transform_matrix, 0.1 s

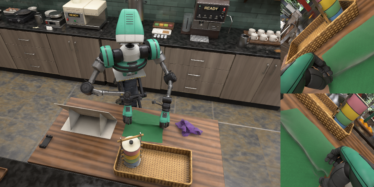R 437 -127 840, -2 1 -100, 96 -29 -2, 45, tips 15 17 124, 21 77 126, 4 77 125, -13 76 121, -28 79 109. L 579 96 847, 0 1 -100, -87 50 1, 0, tips 15 -38 125, 22 -52 126, 5 -51 126, -13 -47 121, -27 -49 109. Base. Camera 1467 -390 2103, -70 24 -67, 31 95 1
right matrix: 0.294 0.955 -0.021 0.437 0.956 -0.294 0.013 -0.127 0.006 -0.024 -1.000 0.840; gripper: 0.045; thumb: 0.015 0.017 0.124; index: 0.021 0.077 0.126; middle: 0.004 0.077 0.125; ring: -0.013 0.076 0.121; little: -0.028 0.079 0.109
left matrix: -0.499 -0.866 -0.005 0.579 -0.866 0.499 0.012 0.096 -0.008 0.010 -1.000 0.847; gripper: 0.000; thumb: 0.015 -0.038 0.125; index: 0.022 -0.052 0.126; middle: 0.005 -0.051 0.126; ring: -0.013 -0.047 0.121; little: -0.027 -0.049 0.109
base: 0.000 0.000 0.000

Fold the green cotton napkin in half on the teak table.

right matrix: 0.294 0.956 -0.019 0.436 0.956 -0.294 0.004 -0.128 -0.001 -0.020 -1.000 0.820; ring: -0.013 0.077 0.121
left thumb: 0.018 -0.059 0.116; index: 0.020 -0.040 0.121; middle: 0.005 -0.045 0.123; little: -0.027 -0.050 0.109
